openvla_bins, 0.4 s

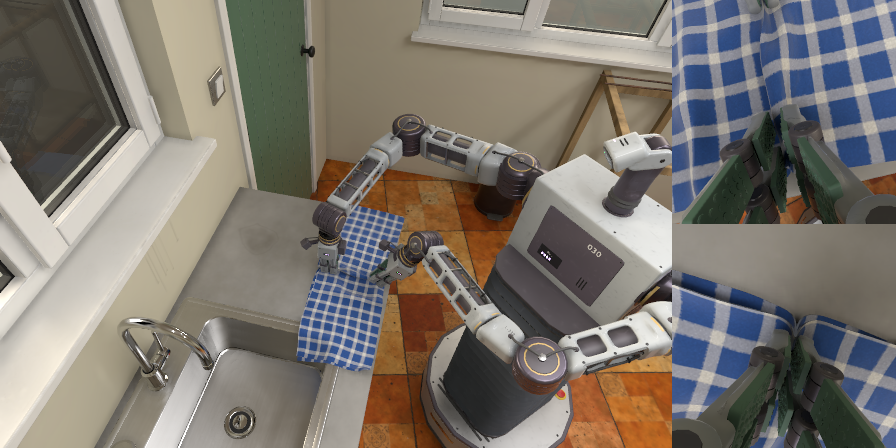R -20 137 1428, -1 66 75, 21 -73 65, 4. L 132 168 1390, -48 49 73, 22 -74 64, 9. Camera 2090, 1 -66 -75

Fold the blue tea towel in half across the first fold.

128 128 128 128 128 128 0 127 129 130 127 128 129 118
